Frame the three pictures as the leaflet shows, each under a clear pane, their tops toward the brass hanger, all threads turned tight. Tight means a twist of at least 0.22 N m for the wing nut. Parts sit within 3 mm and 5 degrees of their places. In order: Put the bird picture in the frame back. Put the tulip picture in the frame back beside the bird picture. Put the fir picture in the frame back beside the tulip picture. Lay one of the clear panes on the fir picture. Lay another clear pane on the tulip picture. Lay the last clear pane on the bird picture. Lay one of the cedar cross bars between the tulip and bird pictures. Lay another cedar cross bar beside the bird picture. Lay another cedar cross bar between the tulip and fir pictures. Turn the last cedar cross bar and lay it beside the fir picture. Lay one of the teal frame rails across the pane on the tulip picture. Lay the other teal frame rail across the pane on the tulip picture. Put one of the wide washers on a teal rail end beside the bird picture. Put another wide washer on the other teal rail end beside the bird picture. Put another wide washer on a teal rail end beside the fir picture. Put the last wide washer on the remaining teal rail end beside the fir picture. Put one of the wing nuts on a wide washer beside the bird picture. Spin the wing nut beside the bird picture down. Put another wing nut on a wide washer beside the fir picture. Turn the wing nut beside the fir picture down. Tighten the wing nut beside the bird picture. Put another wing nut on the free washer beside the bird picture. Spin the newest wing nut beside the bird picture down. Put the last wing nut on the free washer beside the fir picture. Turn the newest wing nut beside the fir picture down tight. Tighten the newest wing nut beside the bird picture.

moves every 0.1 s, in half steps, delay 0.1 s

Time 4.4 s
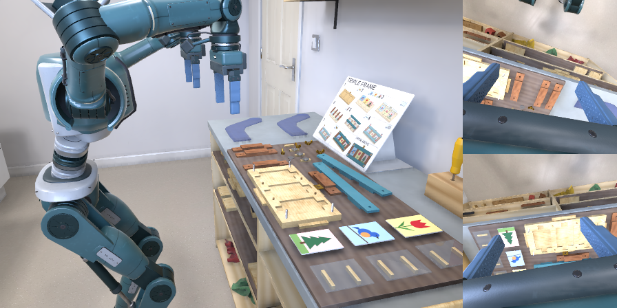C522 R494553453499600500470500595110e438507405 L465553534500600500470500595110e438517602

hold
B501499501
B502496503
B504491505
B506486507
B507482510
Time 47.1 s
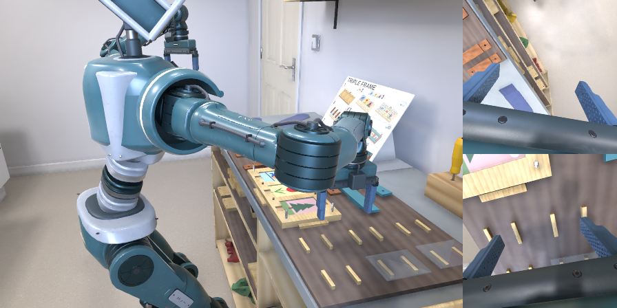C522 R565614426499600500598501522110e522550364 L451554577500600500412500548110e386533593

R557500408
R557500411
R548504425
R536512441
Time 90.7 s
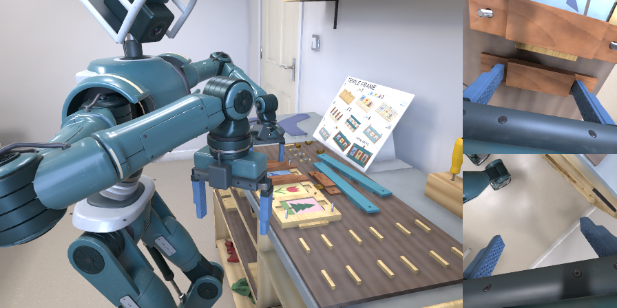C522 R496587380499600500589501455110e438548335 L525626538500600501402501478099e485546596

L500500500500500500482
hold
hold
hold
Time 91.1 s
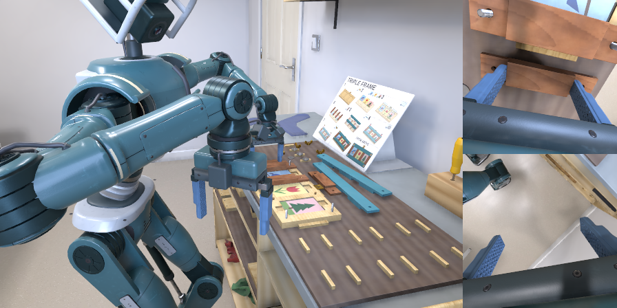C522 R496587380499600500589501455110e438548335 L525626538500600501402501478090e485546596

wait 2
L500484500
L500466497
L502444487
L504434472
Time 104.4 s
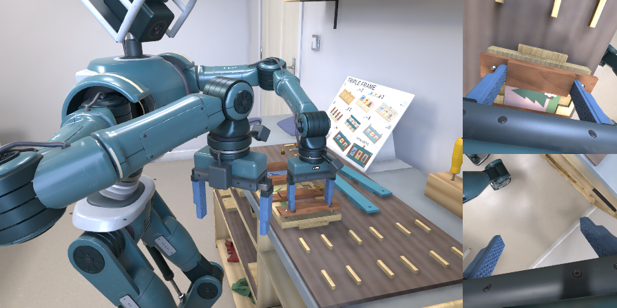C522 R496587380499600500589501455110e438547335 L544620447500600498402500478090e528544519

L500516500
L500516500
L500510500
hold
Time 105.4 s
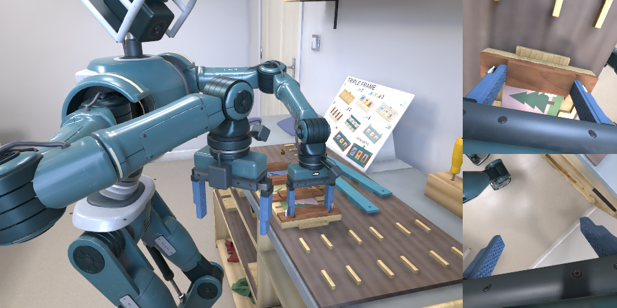C522 R496587380499600500589501455110e438547335 L544623447499600499402499478095e528546518

hold
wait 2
L500484500
L501466501
L511456515
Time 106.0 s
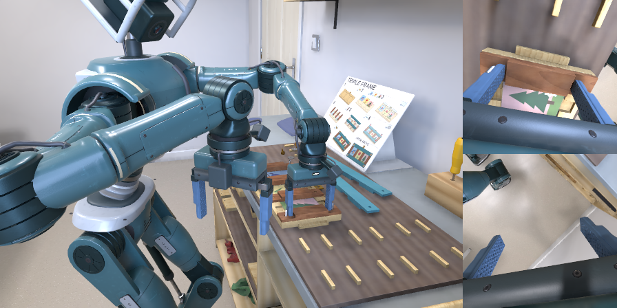C522 R496587380499600500589501455110e438547335 L544620447500600499402500478097e528544519

L521458529500500500460
L540472553500500500460
L555490574501500501460
L563500583500500500463
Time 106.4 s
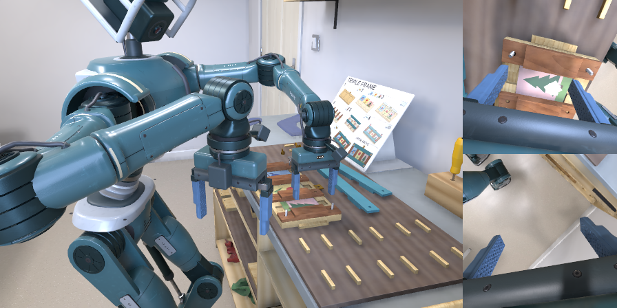C522 R496587380499600500589501455110e438547335 L551613456500600499402500479079e528541528

L565500584
L565500584
L565500584503500500500e493496541
L563500586
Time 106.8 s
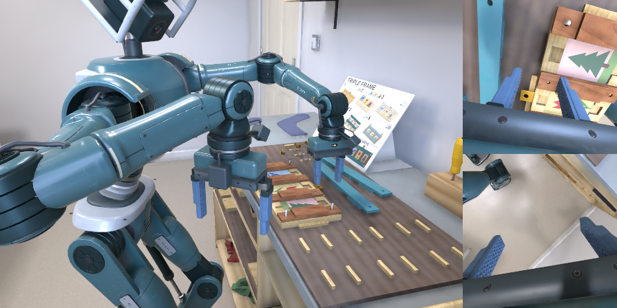C522 R496587380499600500589501455110e438547335 L565613475500600499402500479047e527542540

L562500581
L553508571
L540518553
L523528528
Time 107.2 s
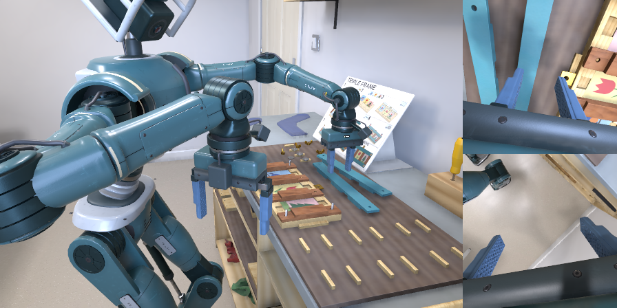C522 R496587380499600500589501455110e438547335 L577615492500600500402500479047e526544545

L508530509
L501520501
hold
hold
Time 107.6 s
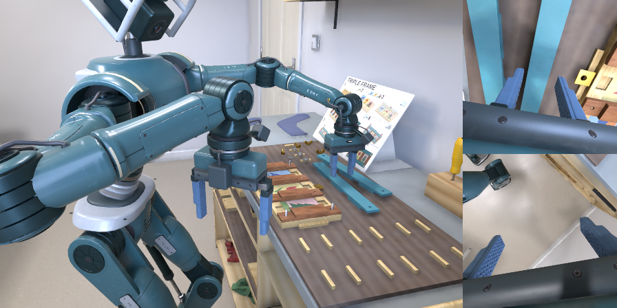C522 R496587380499600500589501455110e438547335 L579620494500600500402500479047e526546545

hold
L501512499
L501526499
L500534497
L501534499
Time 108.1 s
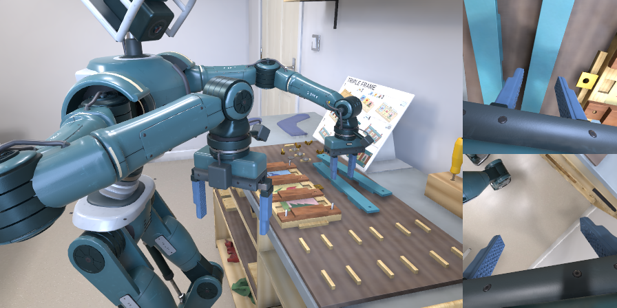C522 R496587380499600500589501455110e438547335 L579623494500600500402500478047e526549544

L501526499
L500520500
hold
hold
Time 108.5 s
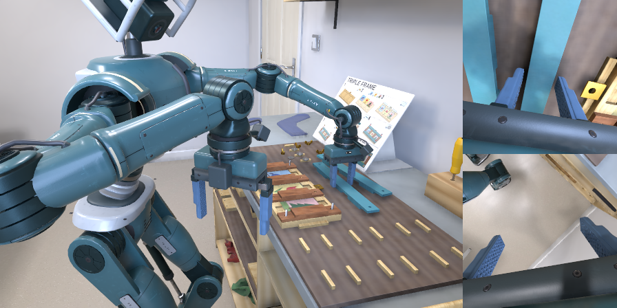C522 R496587380499600500589501455110e438547335 L579629494500600500402500479047e526551543

L500500500500500500481
hold
hold
hold
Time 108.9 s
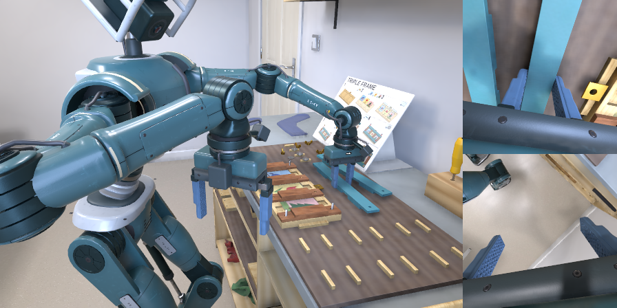C522 R496587380499600500589501455110e438547335 L579629494500600500402500478036e526551543

hold
hold
L500484500
L500466500
L497440500
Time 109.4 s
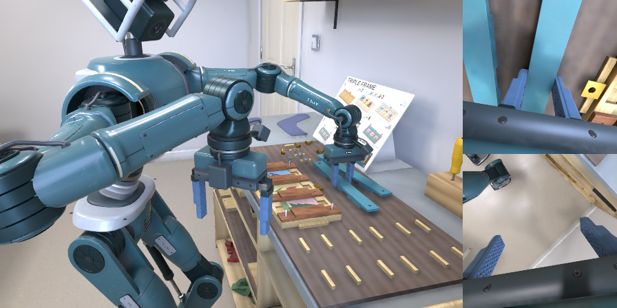C522 R496587380499600500589501455110e438547335 L579625494500600500402500479036e526549543

L487428498
L462442491
L436470485
L415490483
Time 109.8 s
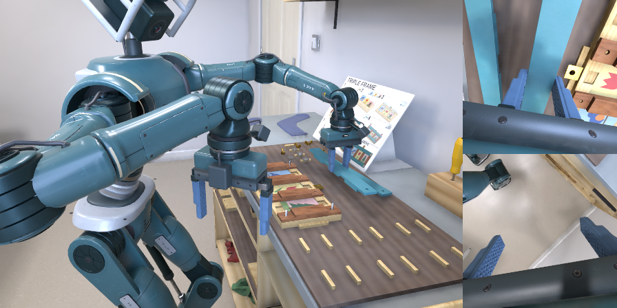C522 R496587380499600500589501455110e438547335 L571613492501600500402501479036e524542549

L406500482e487480533
L416506484
L436514488
L465524494
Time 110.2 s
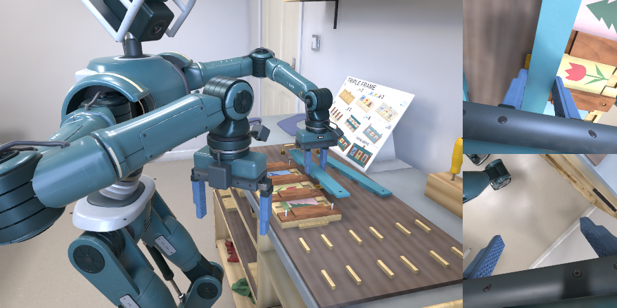C522 R496587380499600500589501455110e438547335 L554614488501600500402501479036e522540554

L487530498
L499520499
hold
L500500500
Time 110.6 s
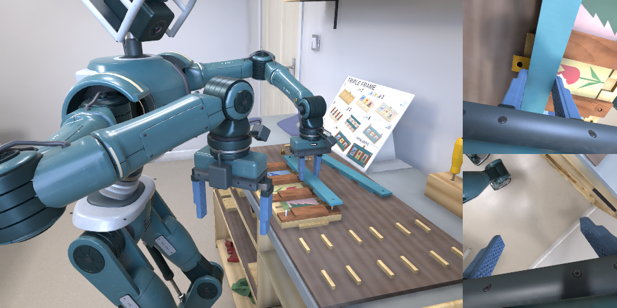C522 R496587380499600500589501455110e438547335 L552618488500600500402500479036e523542554

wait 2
L500500500
L500502500
L500504500
L500504500
L501504499
